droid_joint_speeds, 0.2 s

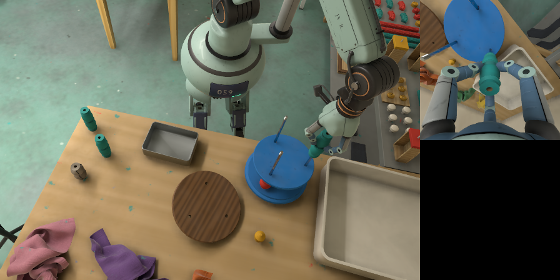R joints -21 19 99 -3 58 -59, 444 170 268, -2 -1 -100, 14 99 -2, 26, tips 0 -21 146, 18 10 146, -18 10 146. Torso joints 291. Base. Camera 828 -226 962, -51 12 -85, 13 99 6

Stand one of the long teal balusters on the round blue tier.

[0.01, 0.21, 0.16, -0.01, -0.37, 0.01, 0.92, 0.000, 0.000, 0.000, 0.000, 0.000, 0.000, 0.000, 0.000, 0.000, 0.000, 0.000, 0.000, 0.00]
